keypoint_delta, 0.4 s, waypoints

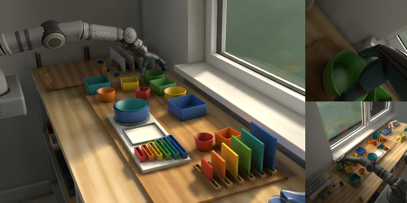R -21 594 1698, 5 100 -4, 93 -3 37, 81, tips 13 -15 101, 18 93 103, 4 92 104. Base. Camera 651, -2 39 92, 100 4 0

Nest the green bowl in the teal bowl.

R499466495503499505497500495t500512503i500486504m500491502
